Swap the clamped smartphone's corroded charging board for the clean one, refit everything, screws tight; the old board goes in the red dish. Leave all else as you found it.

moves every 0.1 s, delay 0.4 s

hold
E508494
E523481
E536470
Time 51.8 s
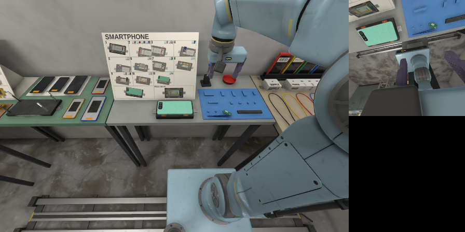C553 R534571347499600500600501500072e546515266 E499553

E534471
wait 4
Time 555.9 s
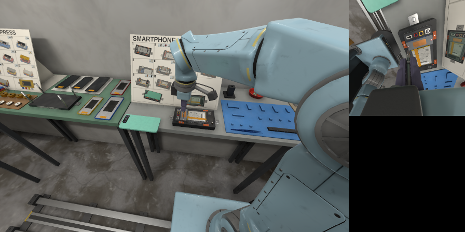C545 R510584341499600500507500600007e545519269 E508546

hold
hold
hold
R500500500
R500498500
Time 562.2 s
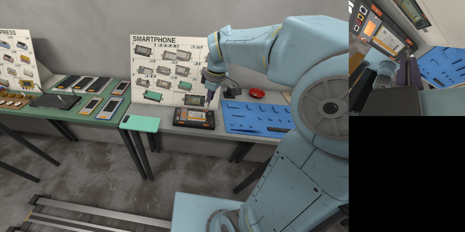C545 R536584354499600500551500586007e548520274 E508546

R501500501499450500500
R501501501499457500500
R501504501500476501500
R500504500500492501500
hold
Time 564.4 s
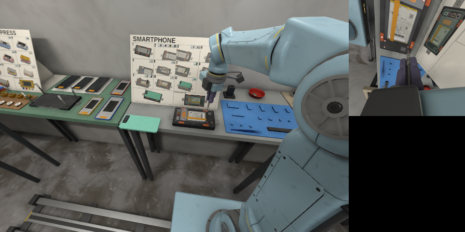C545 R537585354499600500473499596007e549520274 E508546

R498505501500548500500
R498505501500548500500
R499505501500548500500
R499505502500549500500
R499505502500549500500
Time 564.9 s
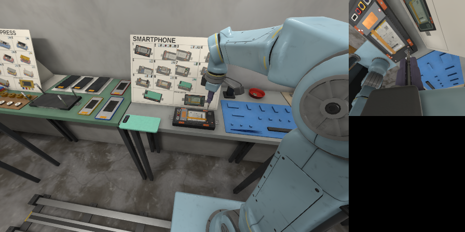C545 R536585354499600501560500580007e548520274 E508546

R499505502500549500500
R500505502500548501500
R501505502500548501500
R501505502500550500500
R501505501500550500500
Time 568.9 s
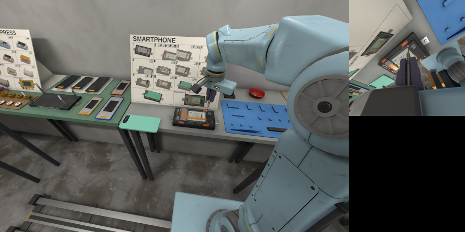C545 R536584355501600501590500456007e547520275 E508546

R501500499500450500500
R501500498500451500500
R501500499499451500500
R501500499499453500500
R501503500500474500500
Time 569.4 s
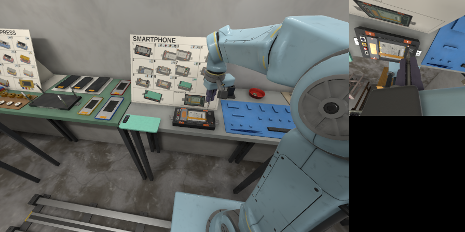C545 R536584354500600501588500547007e548520274 E508546

R500504500500499500500
R499504500500512500500
R499504500500518500500
R500505501500529501500
R500505501500541501500
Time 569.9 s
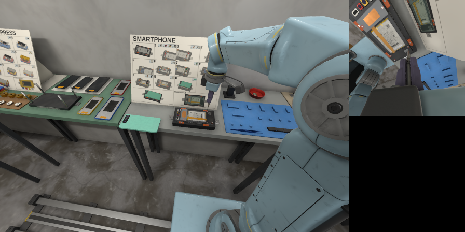C545 R536584354500600500546500589007e549520274 E508546

R499505501500547500500
R498505501500550499500
R499505502499550500500
R500505502499550501500
R500505502500551500500
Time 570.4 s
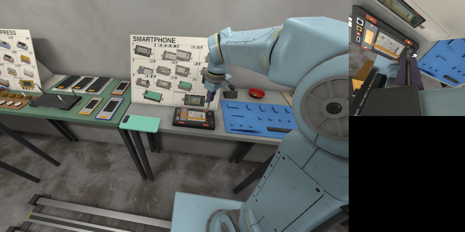C545 R536585354499600502590500544007e548520274 E508546

R500505502500551500500
R501505502500551501500
R501505502500551501500
R501505501500550500500
R501505501500551500500
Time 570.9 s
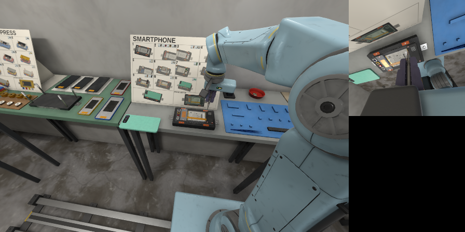C545 R536585355501600502593500462007e548520275 E508546

R501505501500550500500
R502505500500550501500
R502505500500550500500e495501501
R502505500500550500500
R501505500500550500500
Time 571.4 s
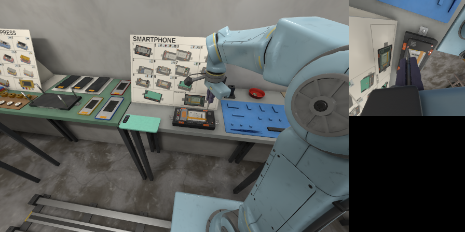C545 R536585355501600501514500401007e547520276 E508546

R501505499501551500500
R501504499500550500500
R501503499500551500500
R500502499500546500500
R498500499500528500500
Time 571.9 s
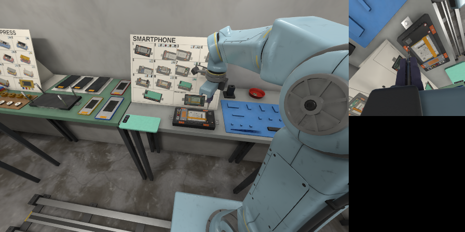C545 R537584355501600500428500430007e545520275 E508546

R496500499
R497499499
hold
hold
R500500500500497500500
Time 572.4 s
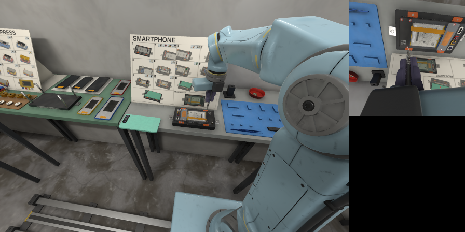C545 R537584354500600499401500485007e545520275 E508546

R501499501500479500500
R503498502500461500500
R504499502500453500500
R501500501500451500500
R499500501499452500500
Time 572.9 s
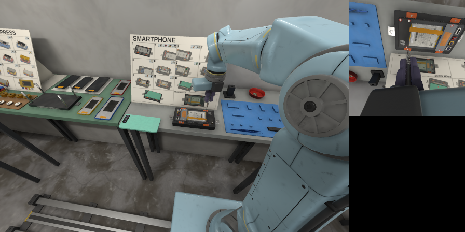C545 R536584354500600499404500472007e545520275 E508546

R498500501499451500500
R498500501500450500500
R498500500500450500500
R499500500499450500500
R499500500499449500500
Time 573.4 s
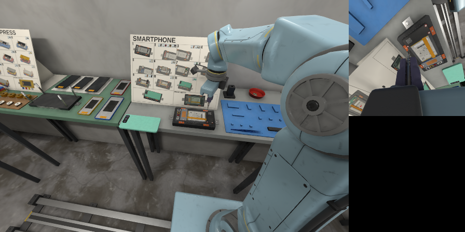C545 R537584355501600499455500411007e546520275 E508546

R499500499500450500500
R498500499500451500500
R499500499499452500500
R499500499499452500500
R500500499500451500500
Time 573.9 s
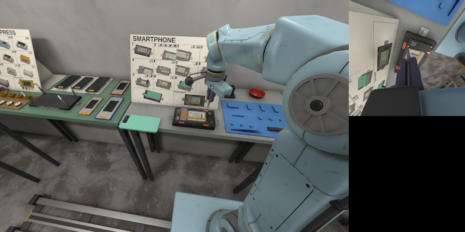C545 R536584355501600500547500412007e546520275 E508546

R499500498500451500500
R500500498500452500500
R500500498500452500500
R500501499500456500500
R500503500
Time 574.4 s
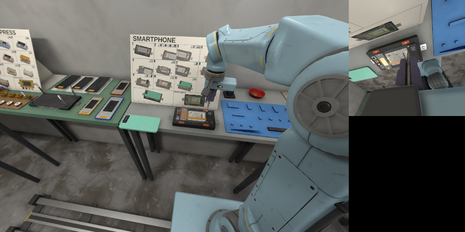C545 R536584354500600501599500485007e547520275 E508546

R500504500500500500500
R500504500500513500500
R500505500500519500500
R500505501500531500500
R500505501500543500500
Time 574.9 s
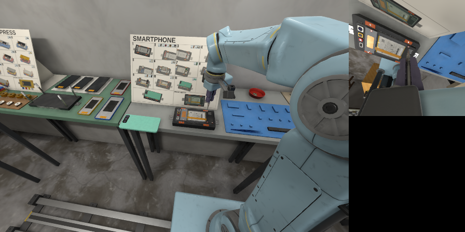C545 R536584354500600501588500547007e548520274 E508546

R500505502499548500500
R500505502499550500500
R501505502499551500500
R501505501500550500500
R502505501500550501500
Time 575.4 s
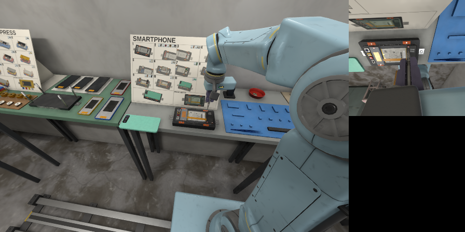C545 R536584355500600502599500486007e547520274 E508546

R501505501500551500500
R501505501499551500500
R501505500500551500500
R502505500500550501500
R502505499500551501500
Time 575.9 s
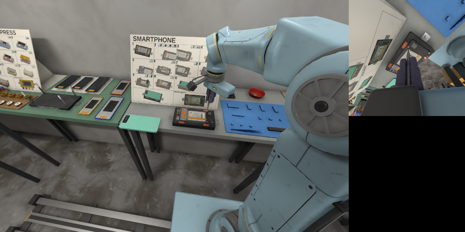C545 R536584355501600501546501411007e547520275 E508546

R501505499500551500500
R501505499500551500500
R501505499500551501500
R501505498500551501500
R500505498500550500500
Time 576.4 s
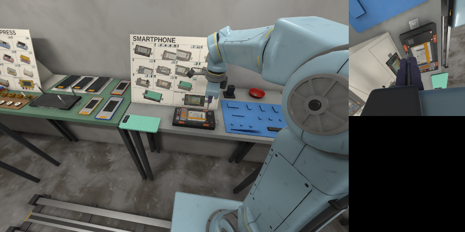C545 R537584355501600500463501407007e546520276 E508546

R500503498500543500500
R500499499500524500500
R499495500
hold
hold
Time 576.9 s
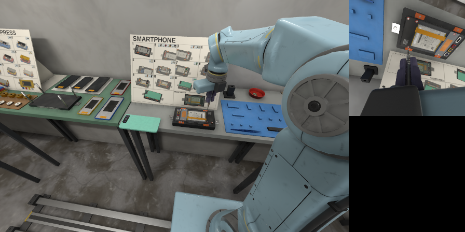C545 R538584355500600500403500474007e546520275 E508546

R500500500
hold
R500500500500492500500
R500502500500473500500
R500503501499457500500
R500502502499451500500
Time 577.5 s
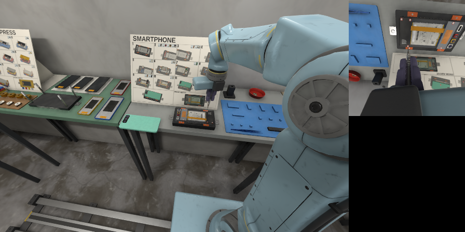C545 R537583354500600500401500486007e546520275 E508546

R499501502499450500500
R498500501499451500500
R499500501499450500500
R499500501500450500500
R498500500500450500500
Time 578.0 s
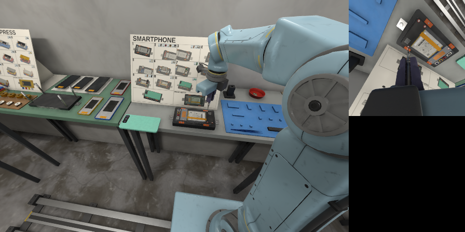C545 R537584355501600500430500429007e546520275 E508546

R498500500499450500500
R499500500499450500500
R499500499500450500500
R499500499500450500500
R498500499499450500500
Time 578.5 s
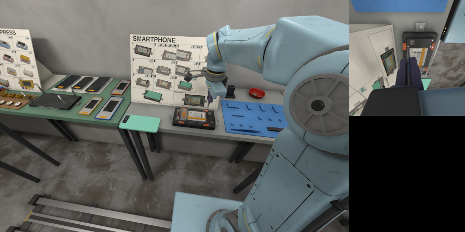C545 R536584355501600500526500403007e547520276 E508546

R499500499499451500500
R499500498500452500500
R500500499500453500500
R500500499500453500500
R500500498500452500500
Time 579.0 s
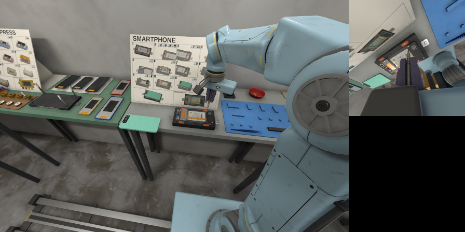C545 R536584355500600500594500465007e547520275 E508546

R500500498500452500500
R501500499500452500500
R502500499500452500500
R501499499499452500500
R501499499499452500500
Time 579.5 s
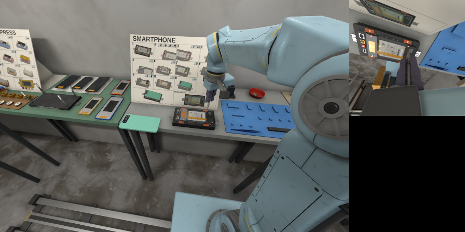C545 R536584354500600501585500553007e548520274 E508546

R502500499500453501500
R502500499500453501500
R502501500500466500500
R500503500500489500500
R500504500500507500500
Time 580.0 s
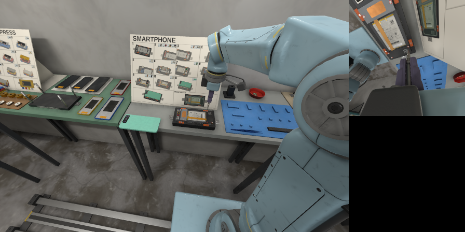C545 R536584353499600500510500599007e549520274 E508546

R500504500500515500500
R499505500500525500500
R499505501500538500500
R499505501499547500500
R499505502499549500500
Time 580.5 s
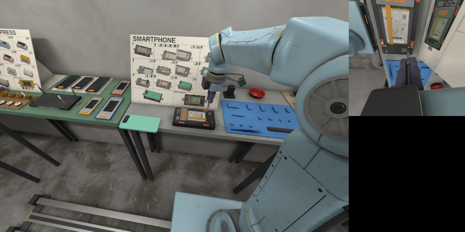C545 R537585353499600500492500600007e549520274 E508546

R498505501500550499500
R499505501500550499500
R500505501500549500500e495500502
R500505502499550500500
R499505502499550499500
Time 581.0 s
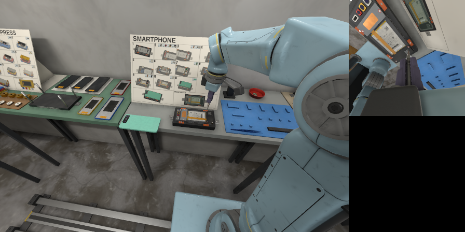C545 R536585354499600501568500573007e548520274 E508546

R500505502499551500500
R500505502500550500500
R501505501500549500500
R501505501500550500500
R501505502499550500500
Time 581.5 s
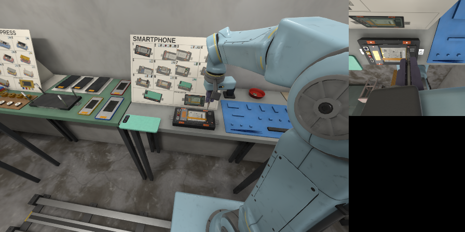C545 R536585354500600502600500499007e547520274 E508546

R501505501499549500500
R502505500500551501500
R502505500500551501500
R502505500499552500500
R502505500499552500500
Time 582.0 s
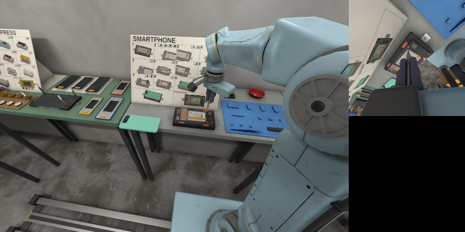C545 R536585355501600501551500414007e546520275 E508546

R501505499500552500500
R501505499500551500500
R501505499500551500500
R501505498500551500500
R501505498500549500500
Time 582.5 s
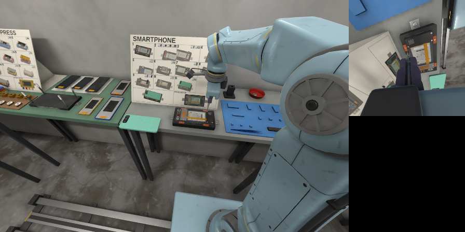C545 R537585355501600500467500405007e546520276 E508546

R500501498500533500500
R500497499
R500495499500503500500
hold
hold
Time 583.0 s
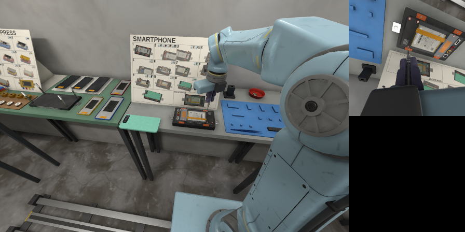C545 R537585354500600500404500471007e545520275 E508546

hold
R500502501500479500500
R499503502499459500500
R499502502499453500500
R499501502499452500500
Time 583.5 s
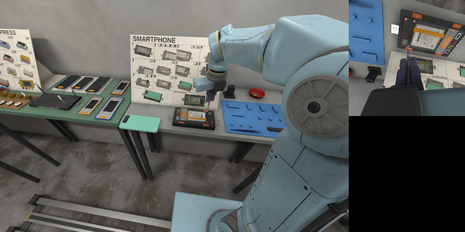C545 R538583354500600499404500473007e545520274 E508546

R499500501500451500500
R498500500500450500500
R499499500499450500500
R498500501499450500500
R498501501499450500500
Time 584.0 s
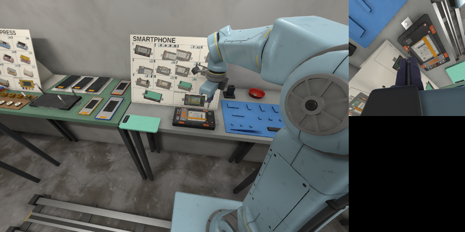C545 R537584355501600500458500409007e546520275 E508546

R498500499499451500500
R499500499500451500500
R499500499500451500500
R499500499499451500500
R499500499499451500500
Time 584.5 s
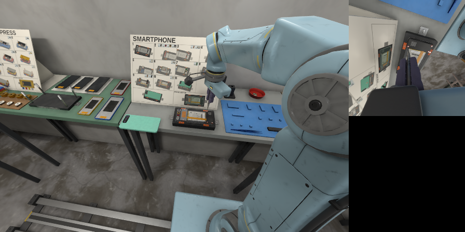C545 R536584355501600500542500409007e546520276 E508546

R499500498500451500500
R500500498500452500500
R500500498500452500500
R500500499500452500500
R501499499500451500500
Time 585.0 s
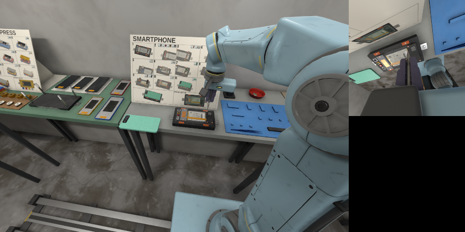C545 R536584354500600501599500488007e547520275 E508546

R501500498500451500500
R501500498500451500500
R501500500499452500500
R502500500499452500500
R503500499500451501500
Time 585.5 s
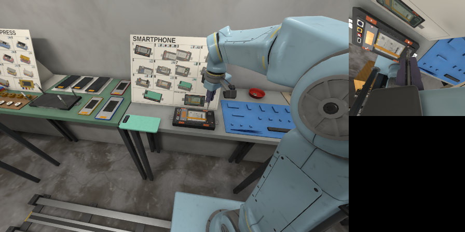C545 R536584354500600501575499566007e548520274 E508546

R502499499500452501500
R502500500500454500500
R500502500500472500500
R500504500500496500500
R500504500500511500500
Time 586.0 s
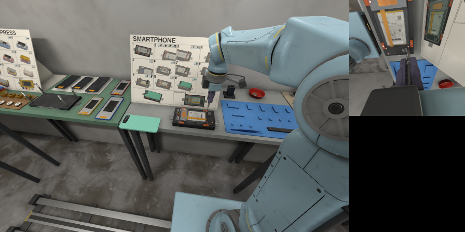C545 R537584353499600500492500600007e549520274 E508546

R500505500500518500500
R500505501499529500500
R499505501499541500500
R498505501500548499500
R498505501500549499500
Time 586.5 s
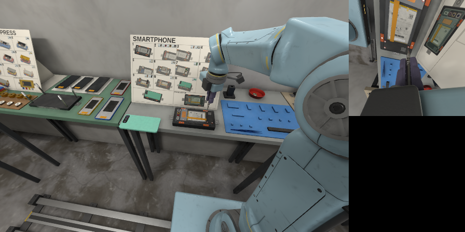C545 R537585353499600501470499595007e549520274 E508546

R499505501500550500500
R499505501500549500500
R499505501500550499500
R499505502499550499500
R500505502499550500500
